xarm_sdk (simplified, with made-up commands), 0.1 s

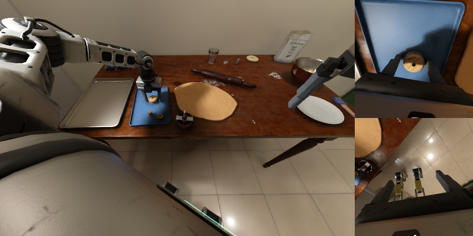R 378 -141 1054, 0 0 -100, 0 -100 0, 110. L 453 397 781, 0 0 -100, 43 -90 0, 67. Head 30 52. Camera 105 38 1223, 53 31 -78, 51 -86 0
right.set_servo_cartesian([378.3, -140.9, 1053.6, -180.0, 0.0, 0.0])
right.set_gripper_position(850)
left.set_servo_cartesian([453.4, 396.5, 781.5, 179.9, 0.0, 25.4])
left.set_gripper_position(521)
head.move(30.4, 51.7)

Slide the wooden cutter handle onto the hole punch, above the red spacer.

right.set_servo_cartesian([378.3, -140.7, 1053.6, -180.0, 0.0, 0.0])
left.set_servo_cartesian([453.2, 396.6, 781.6, 179.9, 0.1, 25.4])
left.set_gripper_position(212)
head.move(30.3, 51.7)
